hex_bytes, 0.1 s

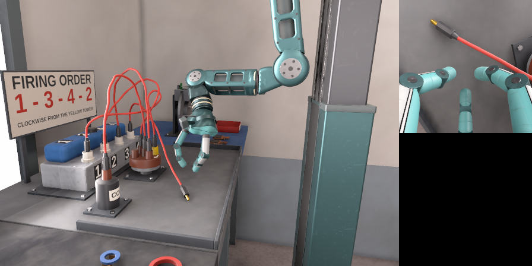R -17 266 770, -21 97 -9, -48 -2 88, 32, tips 0 -25 153, 21 12 152, -21 12 152. Base. Camera 1130, 0 22 98, 100 -2 0

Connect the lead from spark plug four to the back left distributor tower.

8497A87F08B87B0928C8E800800800800800800800800800800800800
